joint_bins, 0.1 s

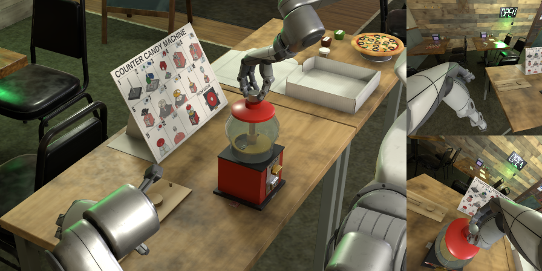R joints 115 83 -100 122 -103 64 -104, 541 -241 301, 4 5 -100, 99 -14 3, 20, tips 16 32 134, 25 69 136, 6 68 135, -12 63 131. L joints -3 78 43 104 -78 85 -148, 442 449 392, 8 -54 -84, -99 -14 0, 104, tips 9 10 133, 25 -112 135, 6 -113 135, -11 -113 131. Torso joints 655. Base. Camera -109 1046 1092, 45 -72 -54, -85 -53 0

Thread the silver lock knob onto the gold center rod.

132 112 125 122 134 154 170 15 128 128 128 128 128 128 128 128 128 128 128 128 128 128 128 128 128 128 128 255 128 128 128 128 128 128 128 128 128 128 128 128 128 128 128 128
